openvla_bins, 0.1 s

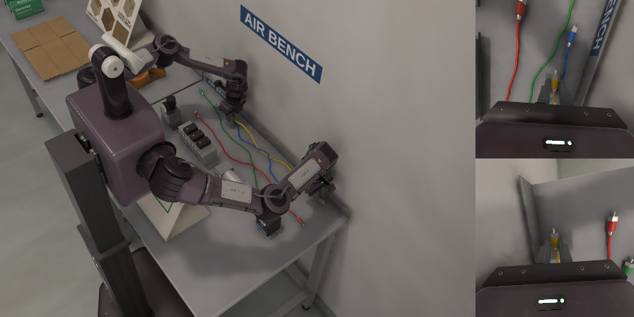R 301 143 1782, 20 65 73, -80 54 -26, 16. L -30 -176 2030, -11 52 85, 71 -56 43, 16. Base. Camera 1513, 1 -63 -78

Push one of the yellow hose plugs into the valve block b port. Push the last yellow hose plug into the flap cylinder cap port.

128 119 117 130 125 127 0 129 118 118 127 135 131 0 128 128 128
